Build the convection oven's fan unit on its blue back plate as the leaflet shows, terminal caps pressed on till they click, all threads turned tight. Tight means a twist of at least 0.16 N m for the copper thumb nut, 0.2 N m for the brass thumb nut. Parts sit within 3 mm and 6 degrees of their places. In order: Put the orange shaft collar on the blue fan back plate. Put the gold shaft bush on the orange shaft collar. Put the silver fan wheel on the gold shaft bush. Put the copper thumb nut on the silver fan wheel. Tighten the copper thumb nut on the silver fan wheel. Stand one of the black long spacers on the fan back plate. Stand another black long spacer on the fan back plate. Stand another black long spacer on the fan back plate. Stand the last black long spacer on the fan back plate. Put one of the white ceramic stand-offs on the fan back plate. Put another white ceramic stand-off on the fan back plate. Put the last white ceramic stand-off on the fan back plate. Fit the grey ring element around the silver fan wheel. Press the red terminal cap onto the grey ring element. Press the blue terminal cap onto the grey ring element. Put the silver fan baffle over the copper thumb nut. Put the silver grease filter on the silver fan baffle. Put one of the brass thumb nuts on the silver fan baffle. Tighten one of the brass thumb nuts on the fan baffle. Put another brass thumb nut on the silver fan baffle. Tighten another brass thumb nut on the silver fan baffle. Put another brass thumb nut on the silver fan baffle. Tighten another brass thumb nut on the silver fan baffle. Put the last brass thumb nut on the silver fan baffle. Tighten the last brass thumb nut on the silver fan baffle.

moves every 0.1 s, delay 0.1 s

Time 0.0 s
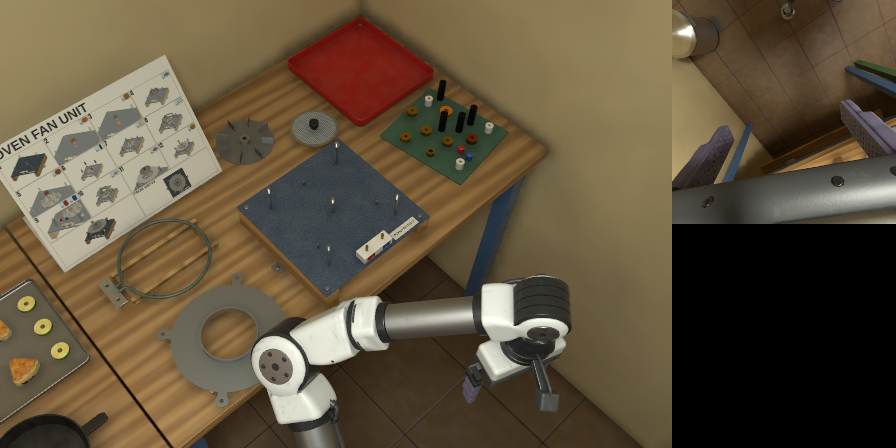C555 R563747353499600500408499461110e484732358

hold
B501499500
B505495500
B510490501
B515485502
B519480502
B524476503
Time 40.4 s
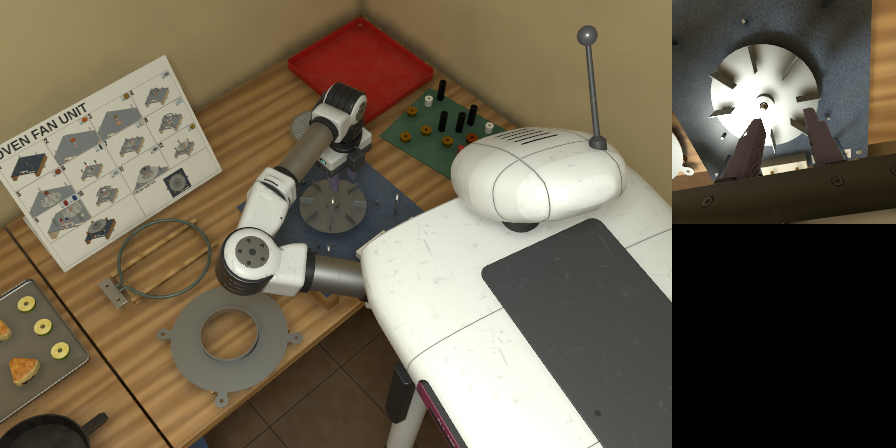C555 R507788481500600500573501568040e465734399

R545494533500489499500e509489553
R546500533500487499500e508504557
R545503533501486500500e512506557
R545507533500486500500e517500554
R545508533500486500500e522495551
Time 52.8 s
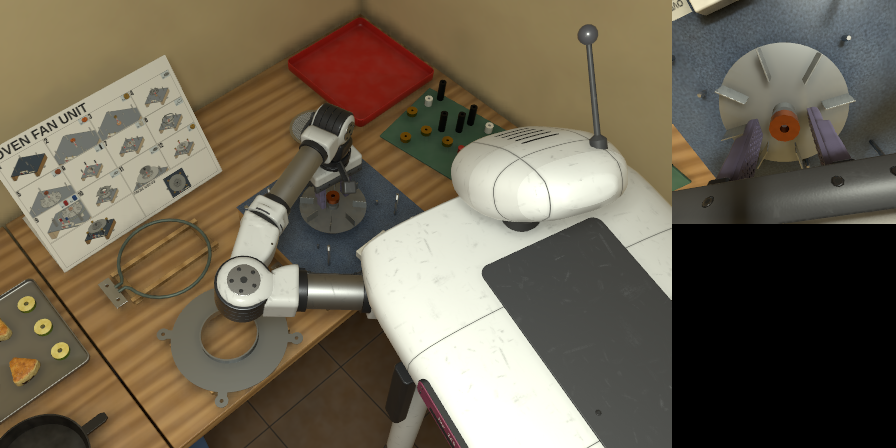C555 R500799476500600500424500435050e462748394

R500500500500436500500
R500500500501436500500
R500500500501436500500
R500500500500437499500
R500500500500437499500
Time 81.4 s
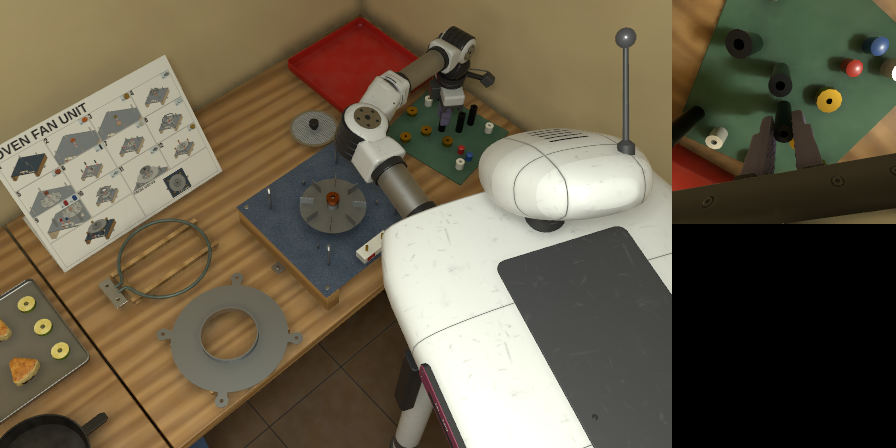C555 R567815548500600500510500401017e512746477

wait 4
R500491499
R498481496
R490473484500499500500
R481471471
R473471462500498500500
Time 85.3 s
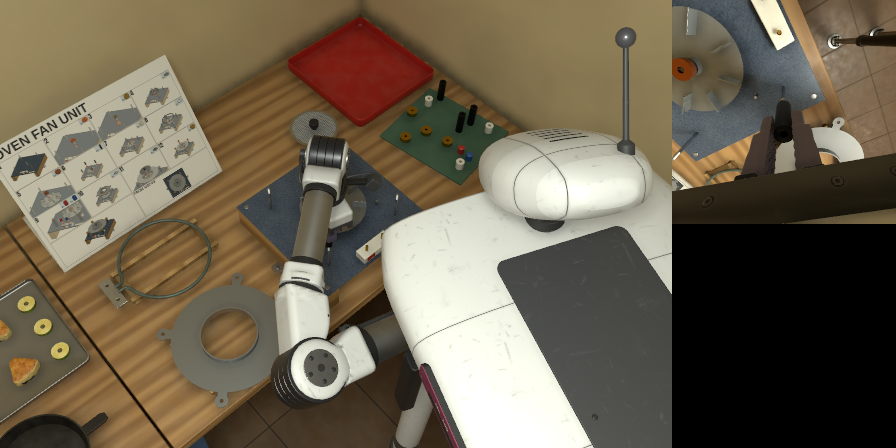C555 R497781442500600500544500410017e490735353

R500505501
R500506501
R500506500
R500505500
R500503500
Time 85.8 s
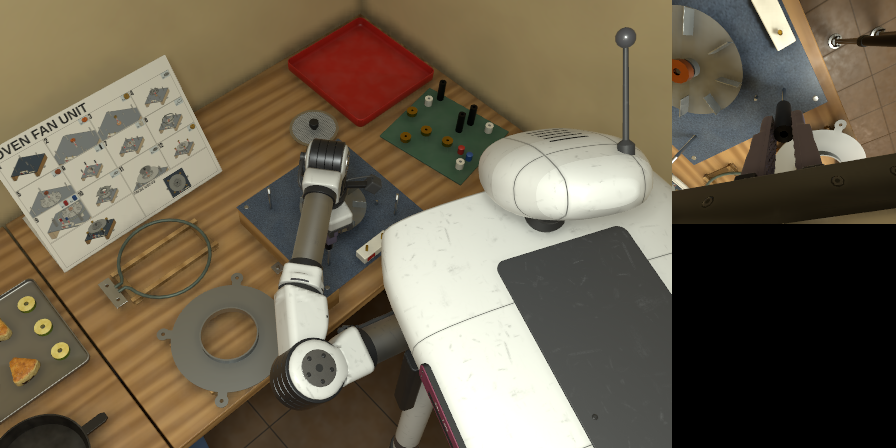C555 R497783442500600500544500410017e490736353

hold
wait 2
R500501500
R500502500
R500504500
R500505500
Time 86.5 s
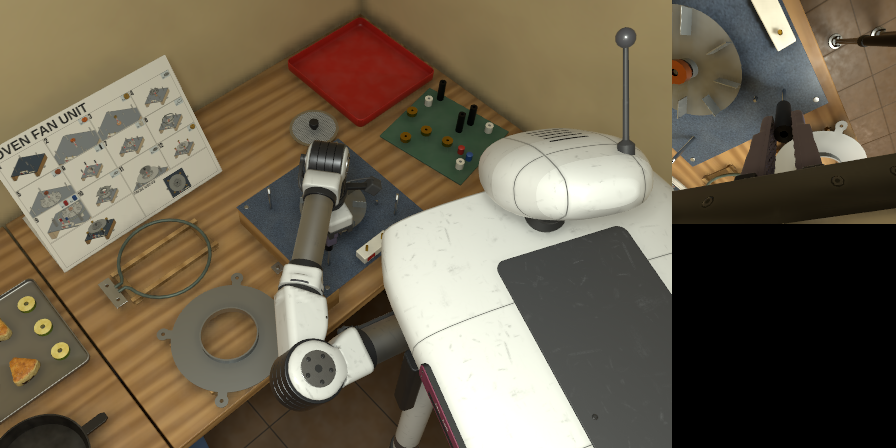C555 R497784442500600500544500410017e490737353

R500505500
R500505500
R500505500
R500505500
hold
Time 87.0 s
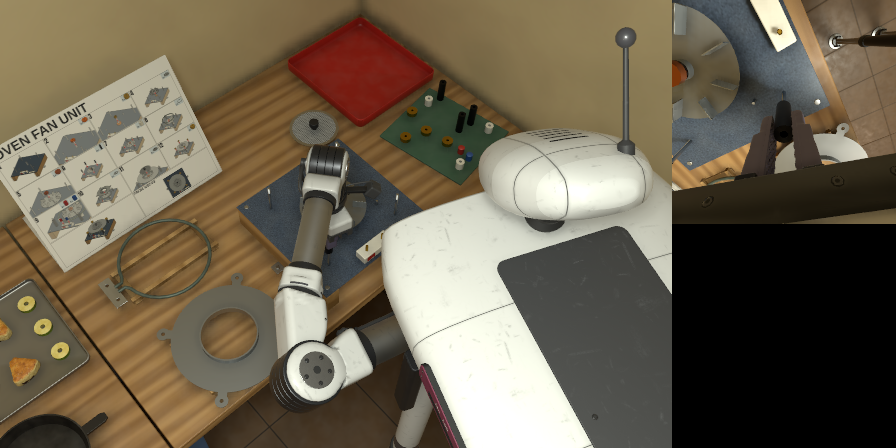C555 R497787442500600500544500410017e489738353

hold
hold
R500507500
R500514500
R500519500
R500519500
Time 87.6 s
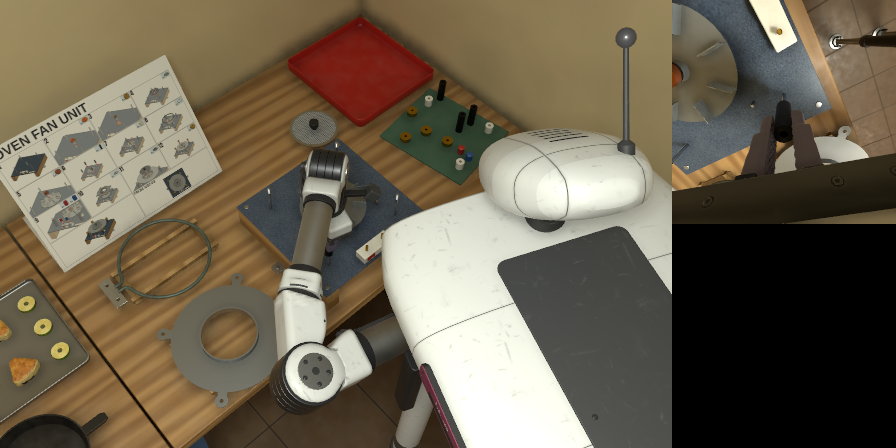C555 R497790442500600500544500410017e489740352

R500520500
R500520500
R501516500
R500510500
R500505500
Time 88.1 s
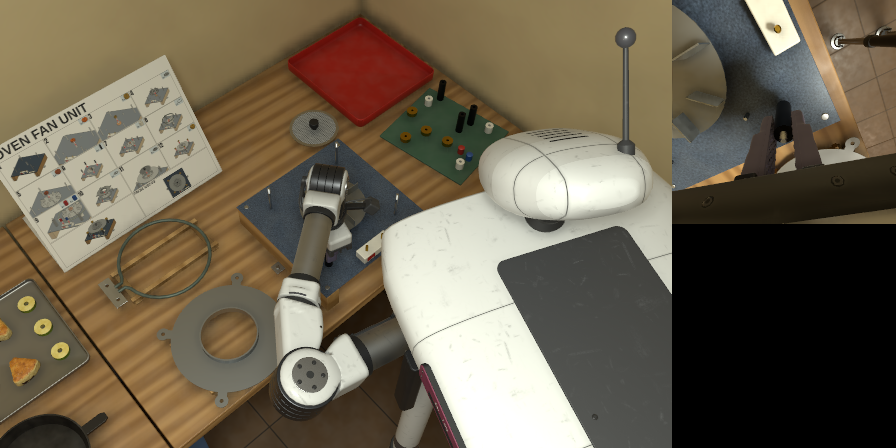C555 R497800442500600500544500410017e488744352

hold
hold
R500500500
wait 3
R500500500500500500510
R500500500500500500509
hold
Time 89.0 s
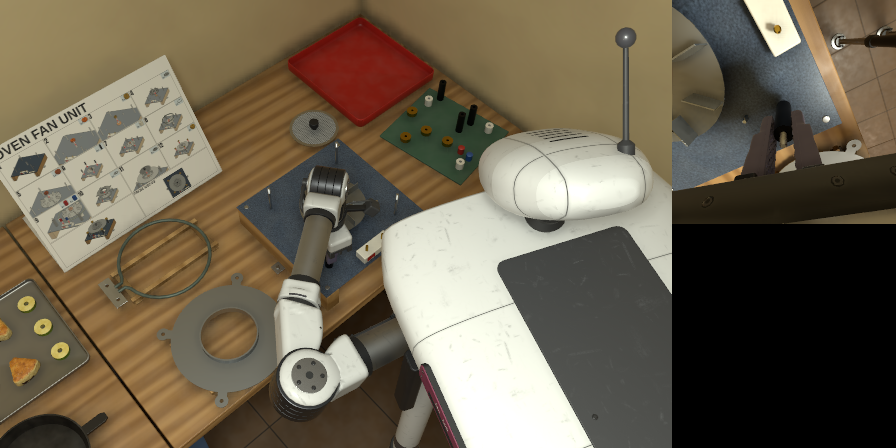C555 R497801442500600500544500410017e488745352

hold
hold
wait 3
R500492500
R500481501500499500503
R502467503
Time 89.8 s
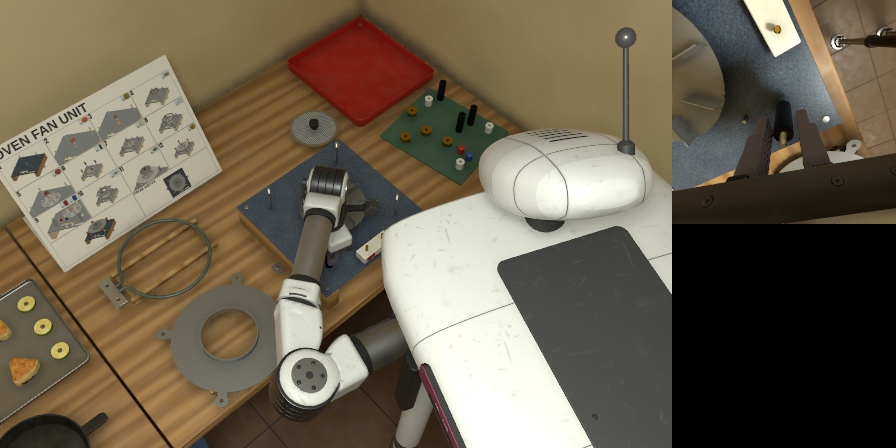C555 R497800442500600500544500410026e488744352

R507459508
R516461521500499500500
R525469533500497500500
R532480542500495500500
R534487545500493500500
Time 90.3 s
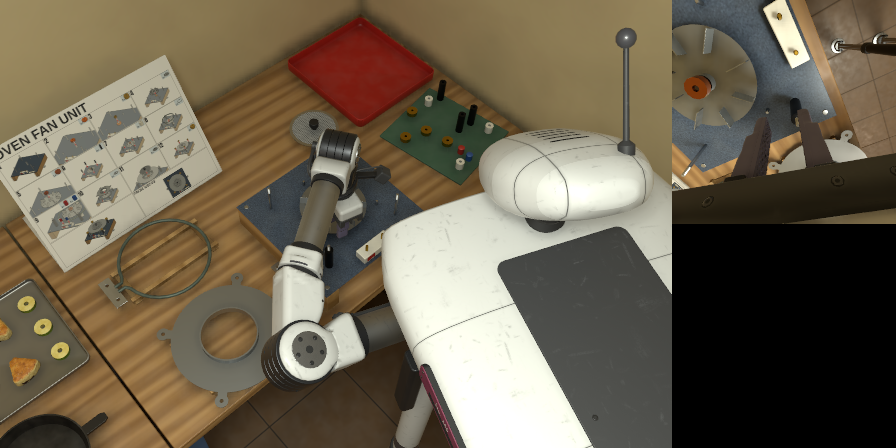C555 R503782450500600500546500411029e486733362

R535494546500491500500e484486561
R535497546500489499500e483501566
R535501546501488499500e487505568
R535502546501488500500e492506568
R536504546501488500500e498506568
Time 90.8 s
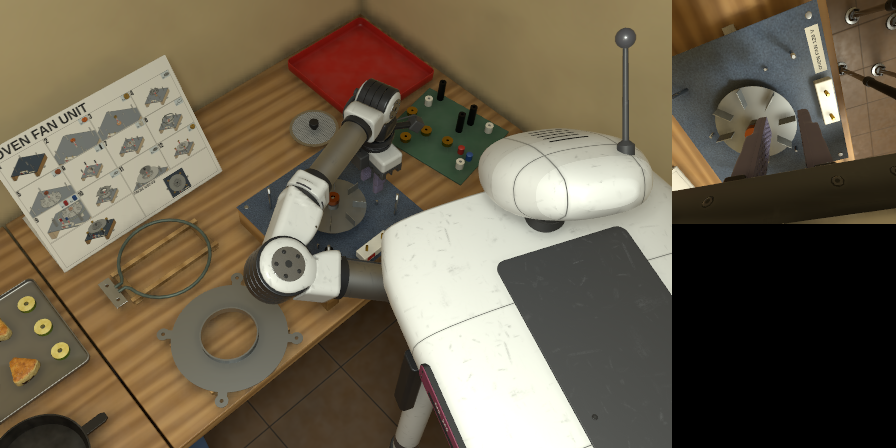C555 R521779473500600500560500420029e478727394

R535506546500488500500
R534507546500488500500e510502563
R534507546501488500500e512508561
R535509545501488499500e517507558
R534510545501489500500e522500553
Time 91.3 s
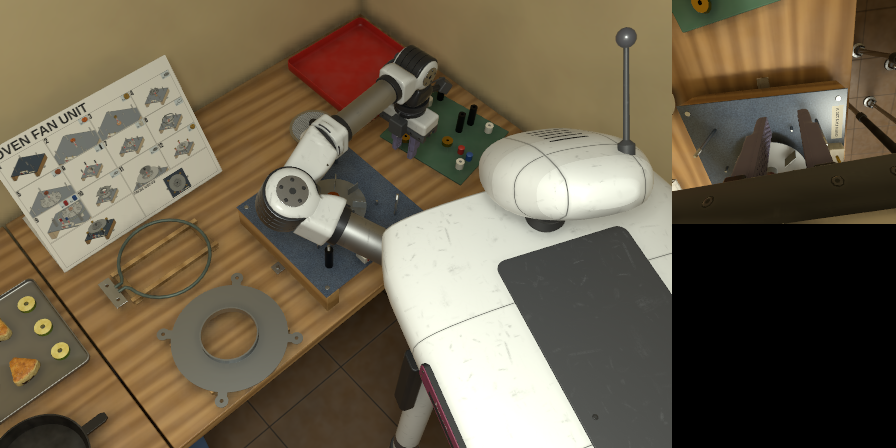C555 R539782497500600500576500435029e481729428

R534511545500489500500
R534511546501488500500
R534513545501488500500
R533514545501488500500
R533516545501489499500
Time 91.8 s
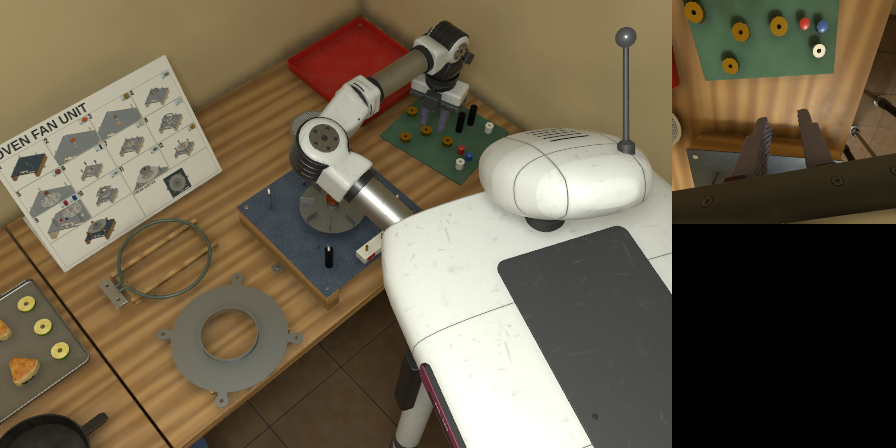C555 R556787520499600499588500452029e494729454

R533517544501490499500
R532520543500492500500
R529523541500494500500
R522526532501497500500
R514527521
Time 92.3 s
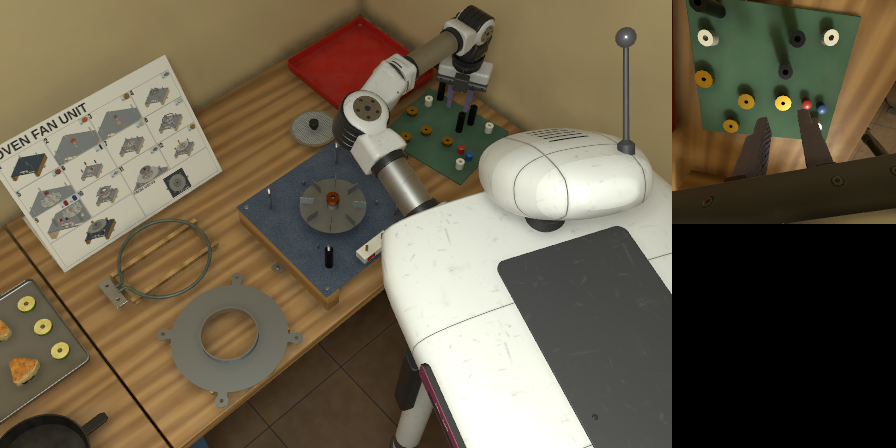C555 R573797542500600499594500467029e513735475

R506523510501500500500
R501517503
R499508501
hold
hold
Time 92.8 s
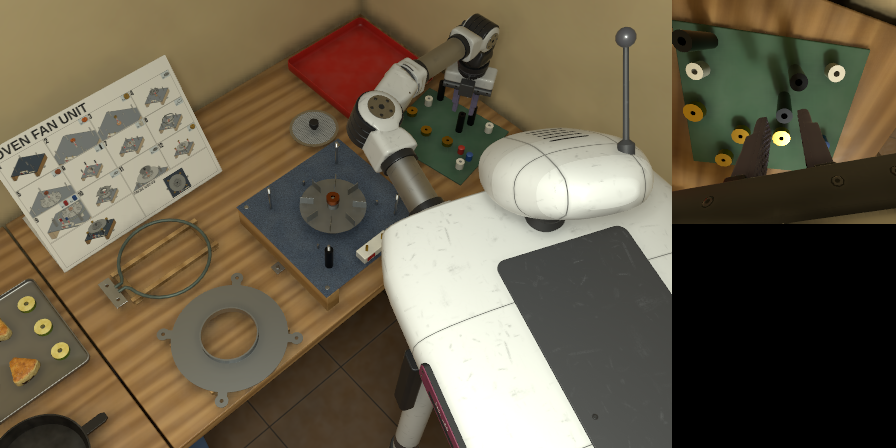C555 R577807548500600500595500467029e518741479

hold
R501506500
R501511500
R501516500
R500516500
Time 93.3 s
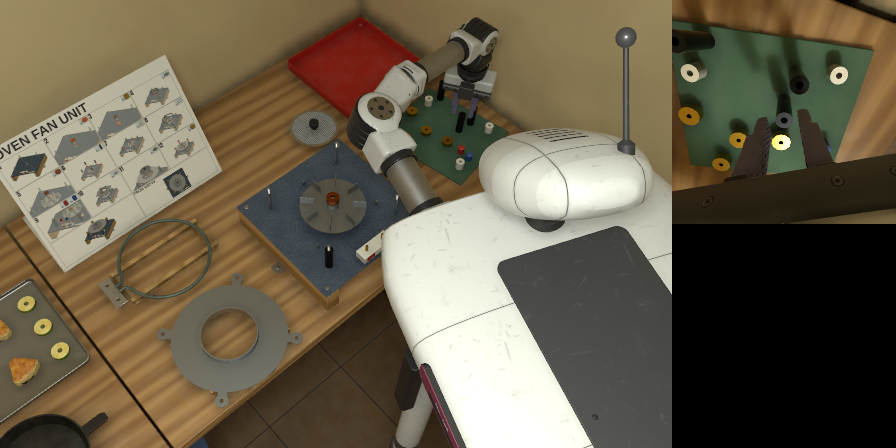C555 R577809548500600500595500467029e518742479

R500514500
R500511500
hold
hold
hold
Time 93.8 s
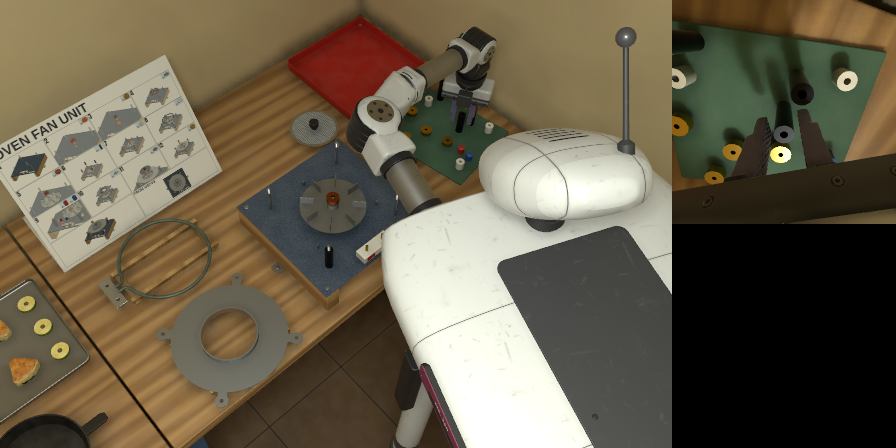C555 R577815548500600500595500467029e518745480

R500500500500500500471
hold
hold
hold
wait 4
R499491499
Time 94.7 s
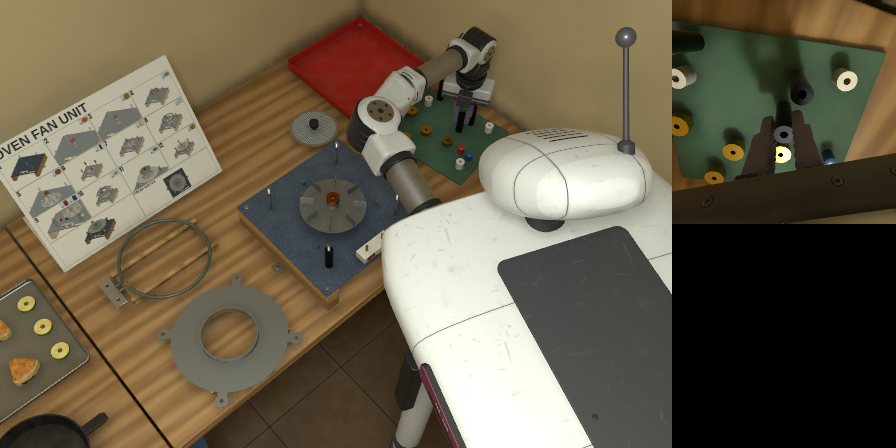C555 R577815548500600500595500467016e518745480

R496482498
R485475491
R473473483500499500500
R463472477500498500500
R459474474500498500500
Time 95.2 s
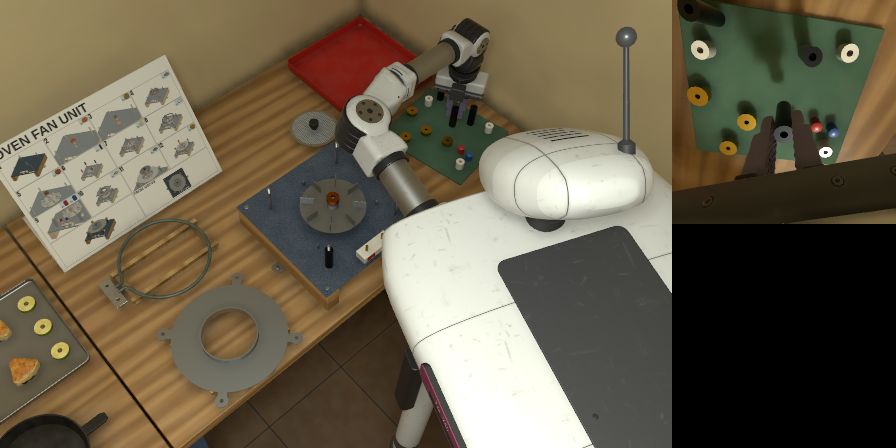C555 R570805543500600500595500468016e513740476

R457477473499497500500
R456479473499496500500
R455481473499495500500
R455481472500495500500
R455482472500495500500
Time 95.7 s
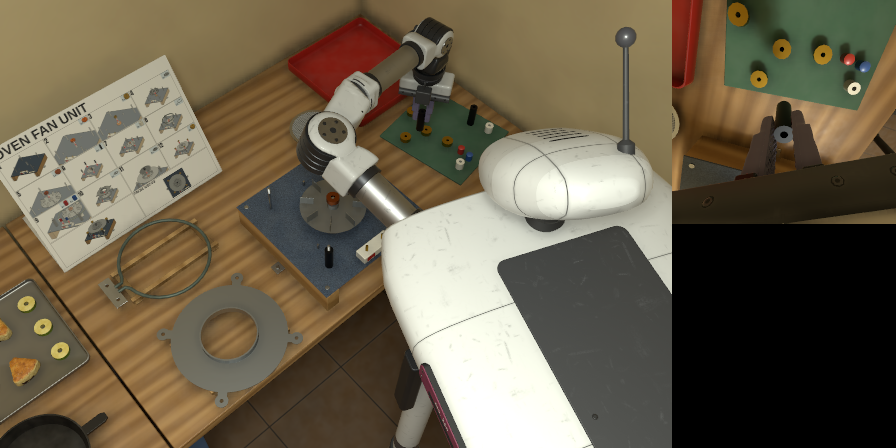C555 R548794529500600500597500475016e496732458

R455483472500495500500
R455484472499495500500e478497459
R454484471499495500500e477510461
R454484472499495500500e479511461
R454485472500494500500e484504460
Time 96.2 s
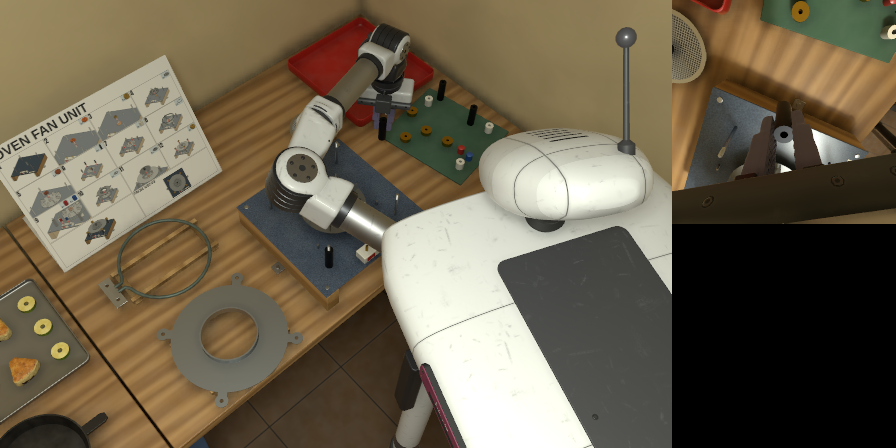C555 R524785514500600500599500483016e483730436

R454486471500494501500e488498459
R454486471500495501500
R454487471499495500500
R454488471499495500500
R454488471500495500500
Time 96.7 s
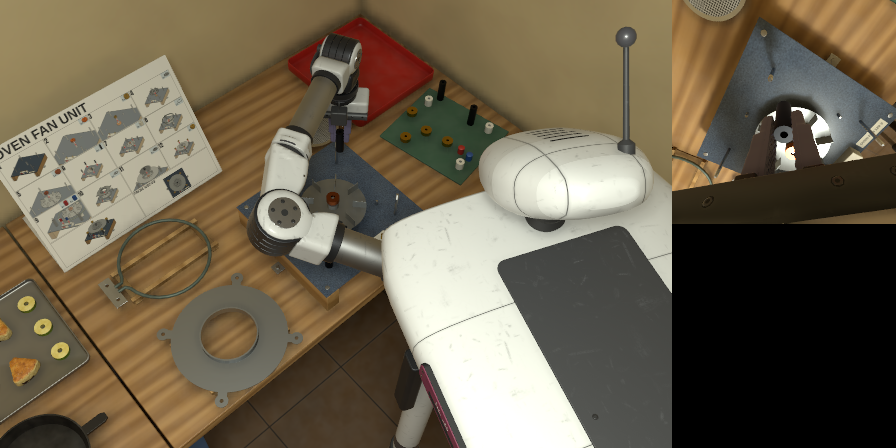C555 R501778500500600500600500493016e477731415

R454489471500495500500
R453491471500495500500e502494466
R453492471499496501500
R455495472500497501500
R459500474500498500500
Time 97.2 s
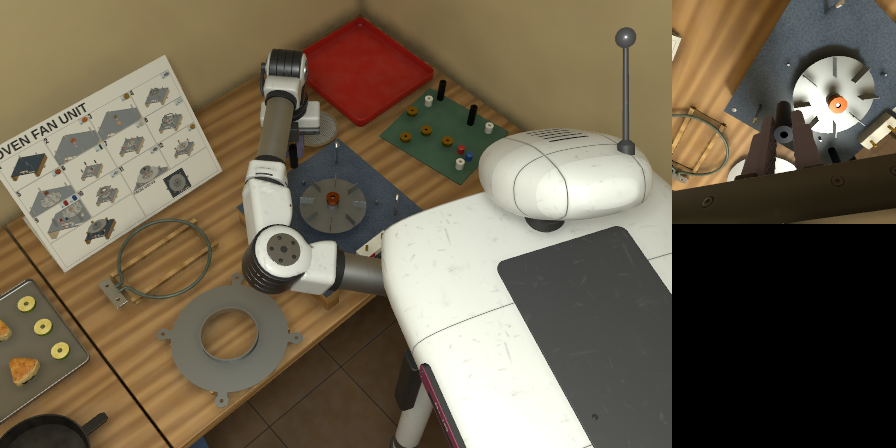C555 R477773485500600500600500501016e477729397

R470510481
R482517489
R493518496
R498514499
R500508500
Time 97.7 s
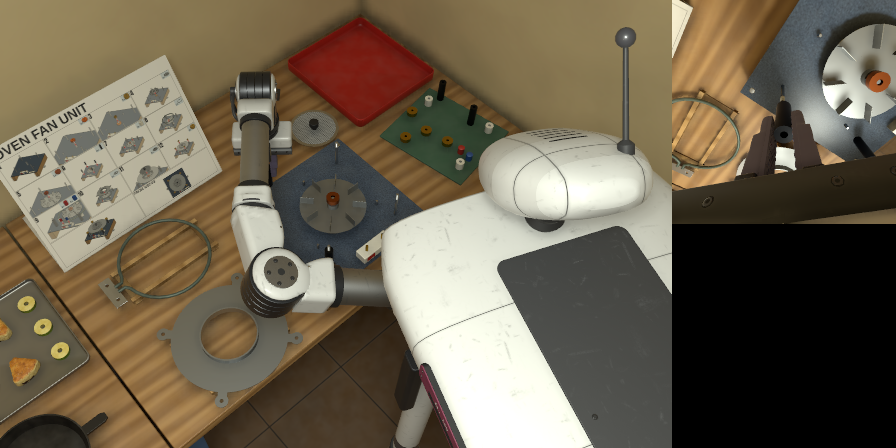C555 R466779478500600500600500502016e476733389

hold
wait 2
R500500501
R499503502
R499505502
R500506501
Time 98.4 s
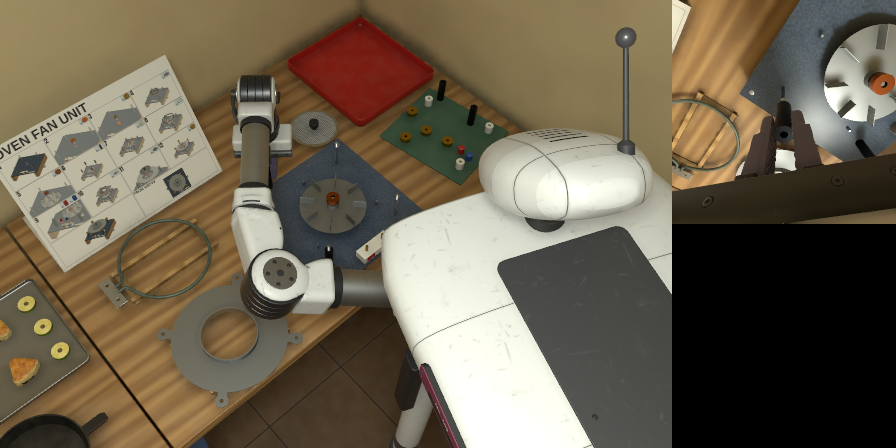C555 R466780478500600500600500502016e476734389

R500505500
R500506500
R500505500
hold
hold
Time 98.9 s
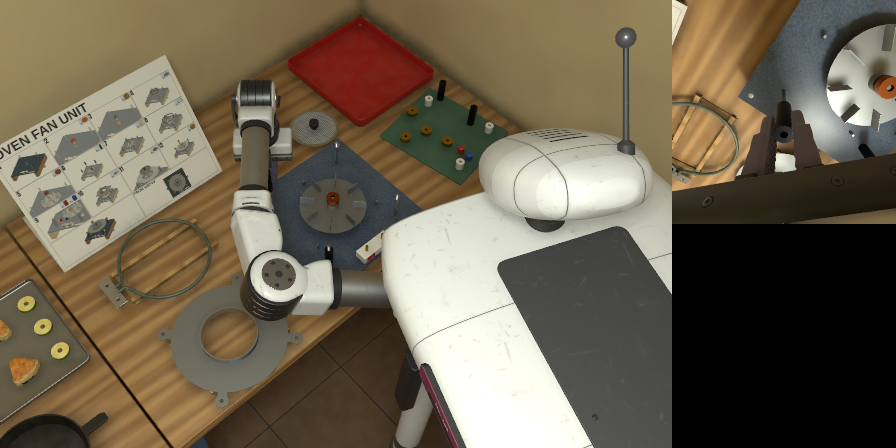C555 R466783478500600500600500502016e476736389

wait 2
R500501500
R500503500
R500504500
R500505500
R500505500
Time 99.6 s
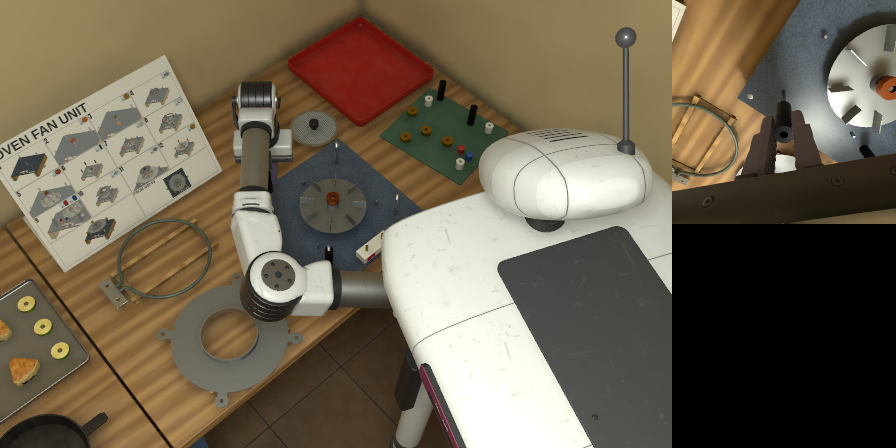C555 R466784478500600500600500502016e475736389

R500505500
R500505500
R500504500
hold
hold
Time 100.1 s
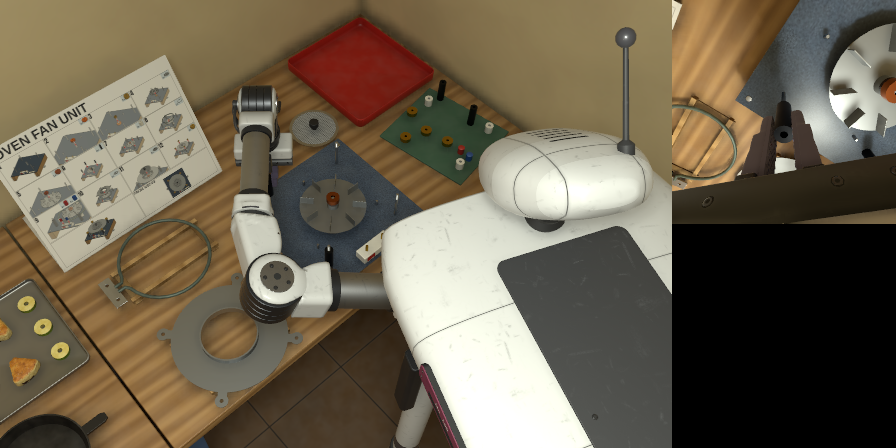C555 R466787478500600500600500502016e475738389

hold
R499506500
R499513500
R500519500
R500521500
R500521500
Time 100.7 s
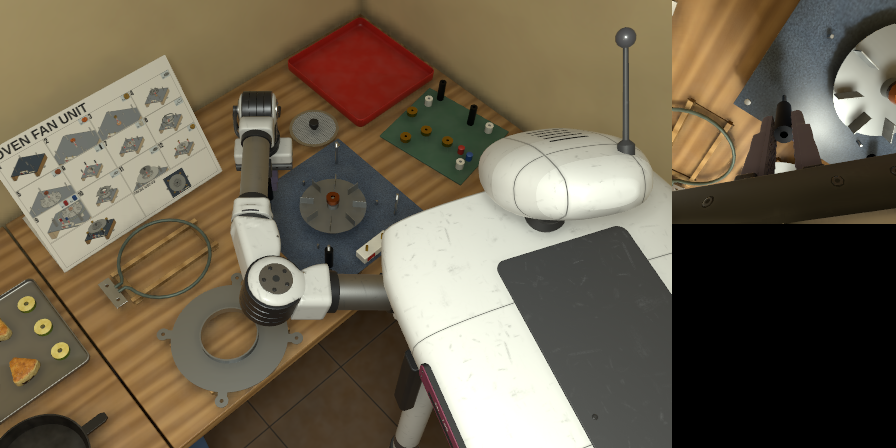C555 R466792478500600500600500502016e475740388

R500519500
R500516500
R500511500
R500505500
hold
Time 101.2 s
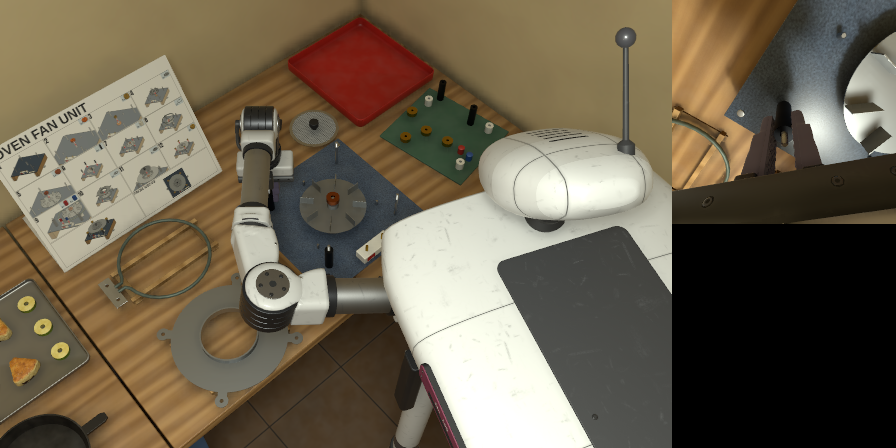C555 R466801478500600500600500502016e474744388

R500501500
hold
R500501500500500500510
hold
hold
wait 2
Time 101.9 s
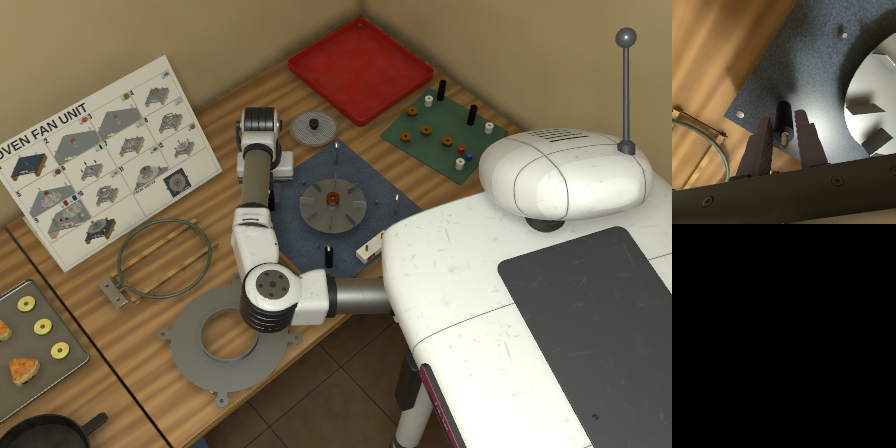C555 R466801478500600500600500502026e474744388

hold
R500491500
R501480500
R503467502500500500503
R509459506
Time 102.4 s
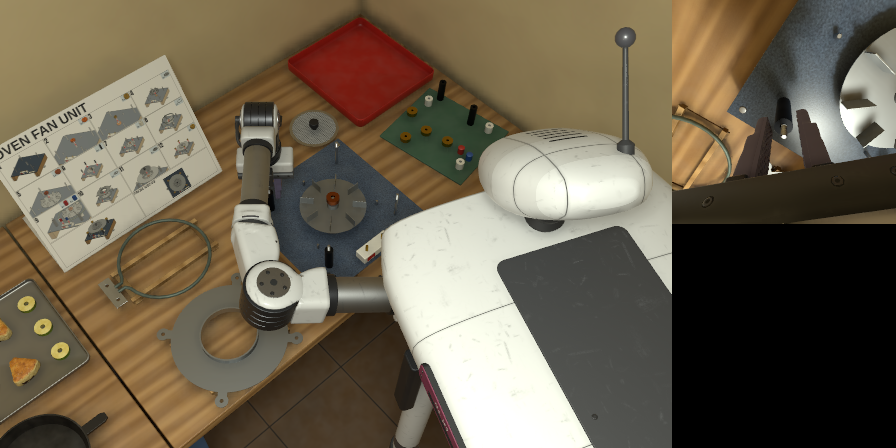C555 R466796479500600500600500502026e474742388

R521461514
R535469522500499500500
R544480527500498500500
R547487529500497500500
R548493530500496500500
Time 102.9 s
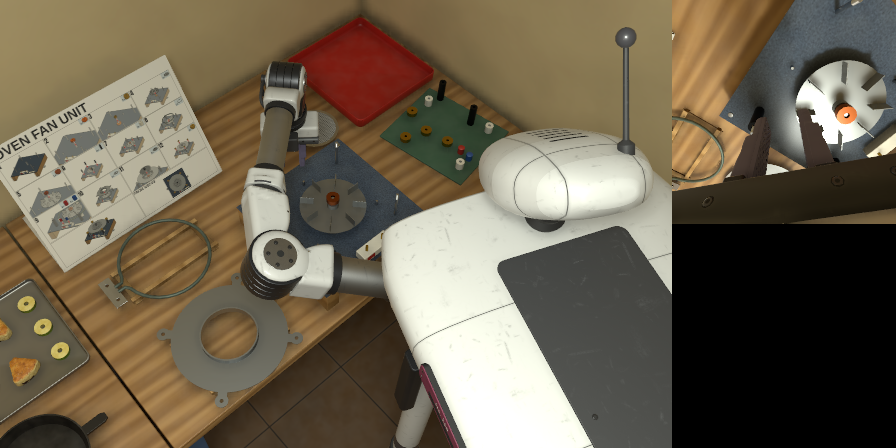C555 R481780488500600500600500504029e476732396

R548496531500495500500
R548500531500495500500
R548501530500495499500
R548503530500496499500
R548504531500496500500e510499543
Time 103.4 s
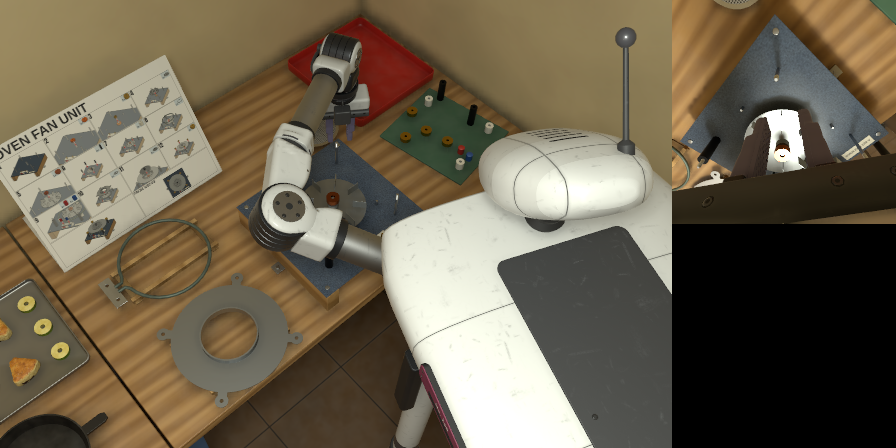C555 R505779503500600500599500512029e478727415

R548505530500495500500e509511546
R548506530500495500500e511513546
R548508530501495500500
R548508530501495500500
R548509530500495500500
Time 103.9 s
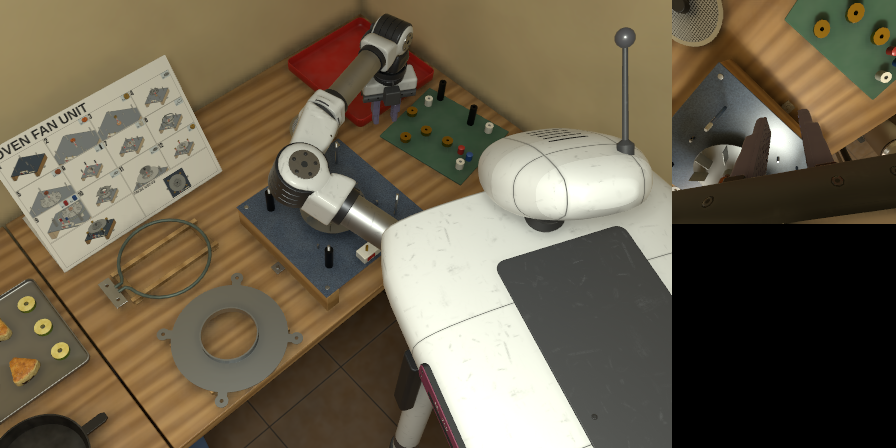C555 R530782519499600500598501521029e485729438

R547510530500495499500
R547511530500495499500
R547511529501496500500
R547513529501496500500
R547514529501495500500
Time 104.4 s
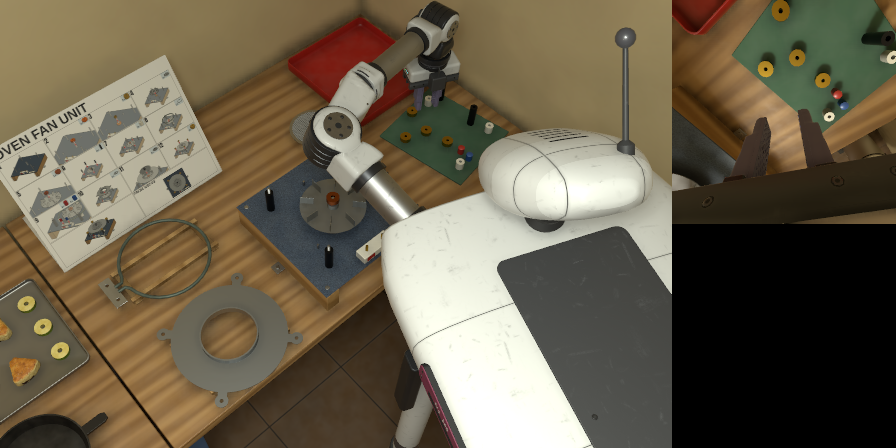C555 R554787534500600500596500529029e499730460

R546515529500495500500
R546517529500496500500
R545520528
R542522526501498500500
R532524520
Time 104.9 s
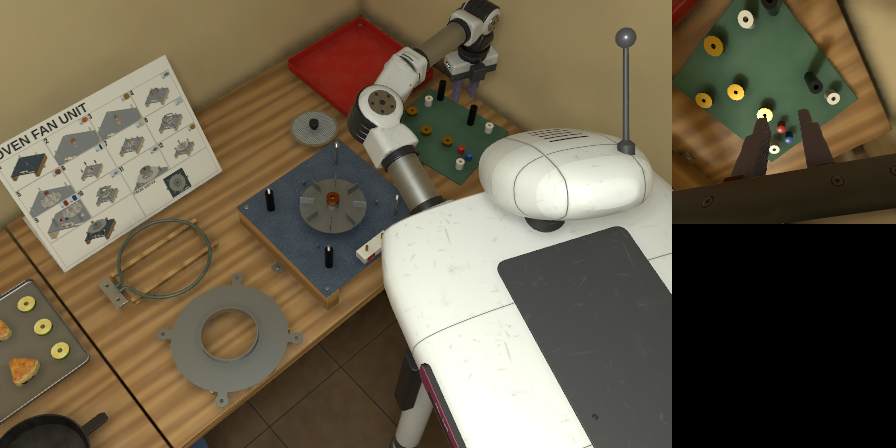C555 R578796549500600499594501535029e518736478

R520525513
R508522506
R502515502
R500508500
hold
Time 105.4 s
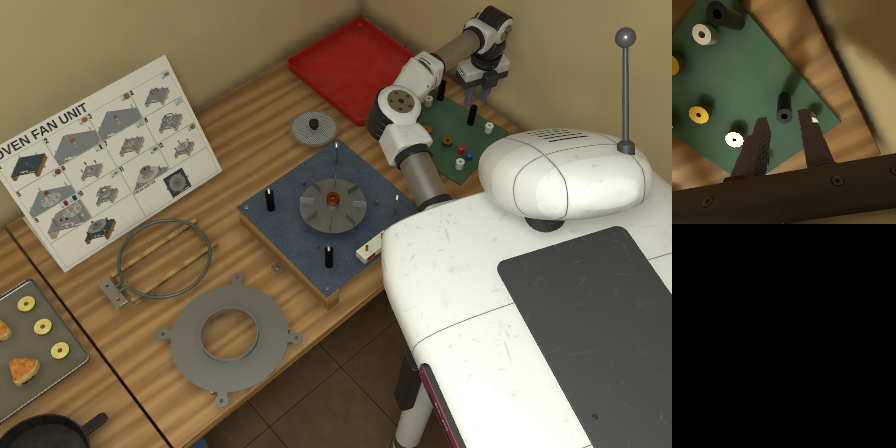C555 R585806554500600500593500536029e528742484

hold
hold
R500505500
R500510500
R500515500
R500516500
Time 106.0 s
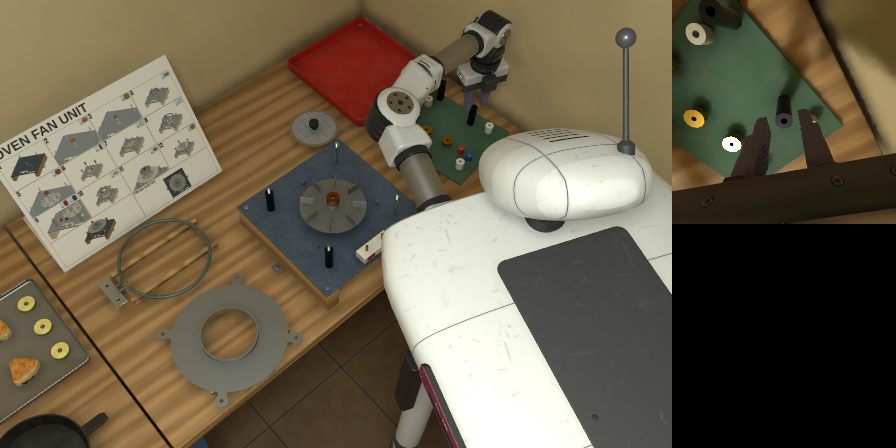C555 R585809554500600500593500536029e527743484

R500514500
R500511500
hold
hold
R500500500
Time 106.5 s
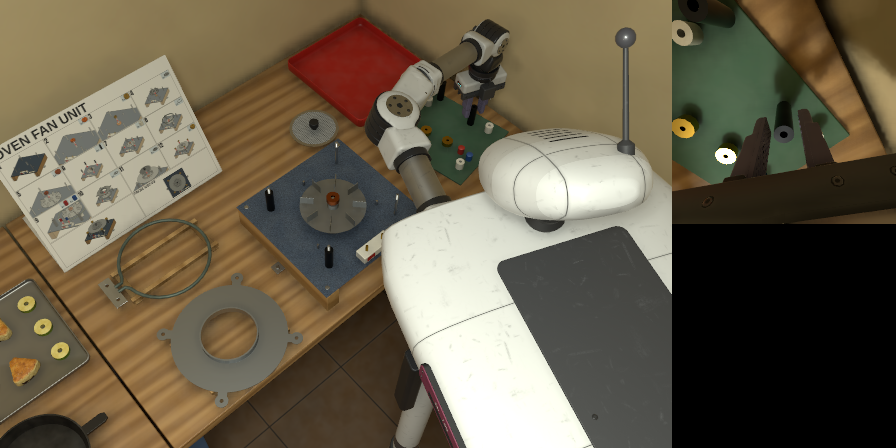C555 R585815554500600500593500536029e527746485

R500500500500500500470
hold
hold
hold
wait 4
R499491499
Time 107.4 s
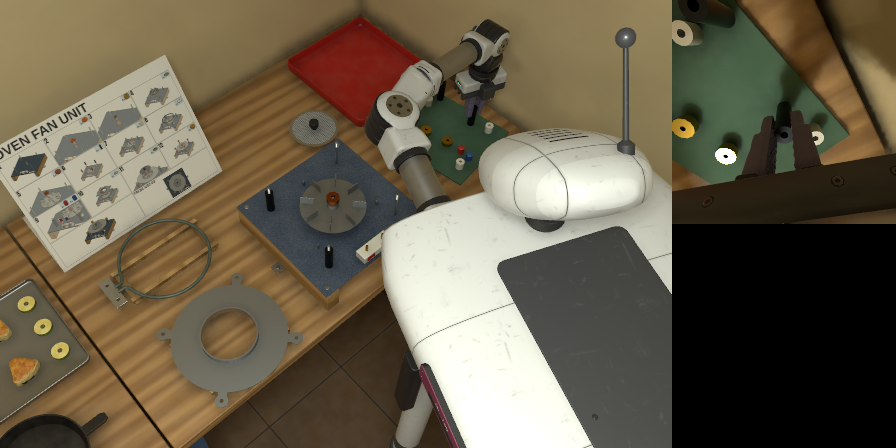C555 R585815554500600500593500536016e527746485

R498482497
R492472487
R484469476
R477467467
R474470461
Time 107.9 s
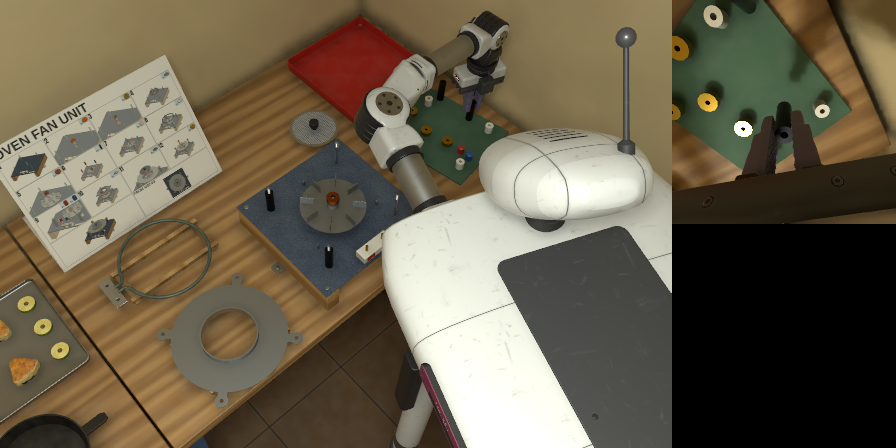C555 R581803547500600501593500536016e522740481

R473472459
R473474458e464484467
R472475457
R472477456e465496465
R471477456e465503464
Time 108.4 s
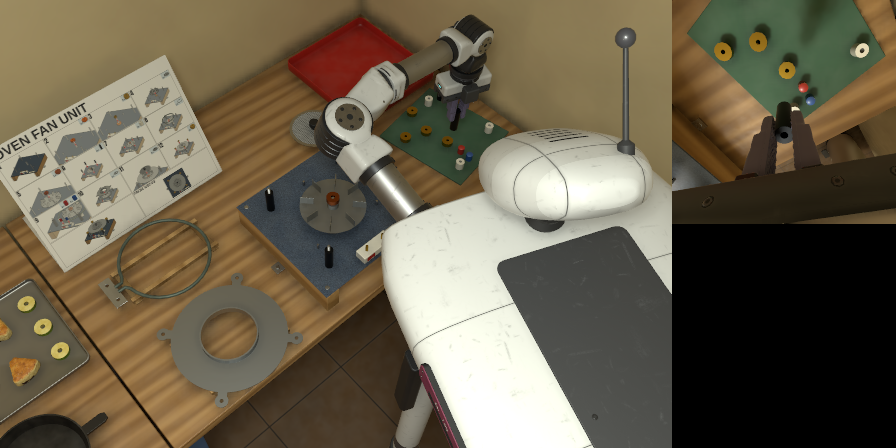C555 R567790526499600501593500536016e503730465

R471479456e467502462
R470479456
R471480456
R471481455
R470483455
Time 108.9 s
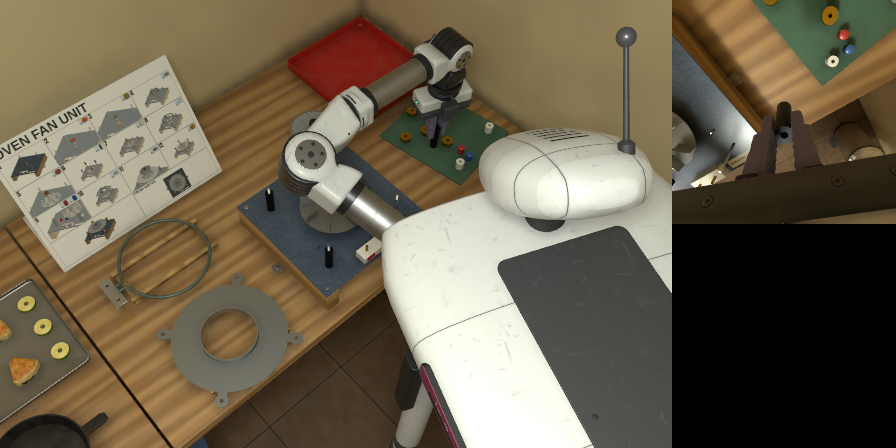C555 R554780506500600501593500536016e488729444

R469484454
R470486454
R471491455e486503444
R473497459e489505446
R480507471
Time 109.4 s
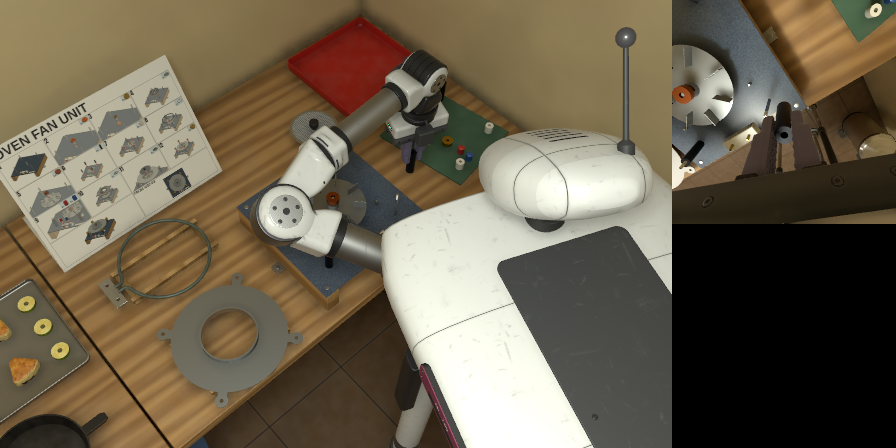C555 R538773480499600500593500536016e478728417

R489515483
R496518493
R499515498
R500508500
hold
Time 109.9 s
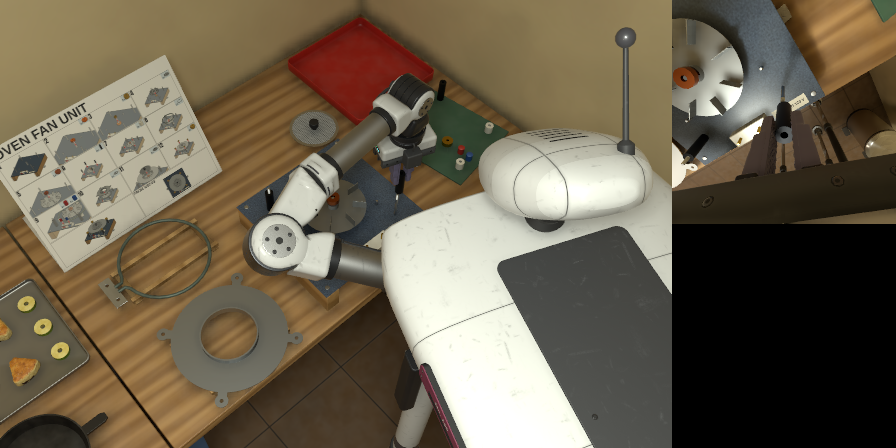C555 R533779474500600499593500536016e476733406

hold
R500500500
R499502501
R498505501
R498506501
R499506500
R500506500
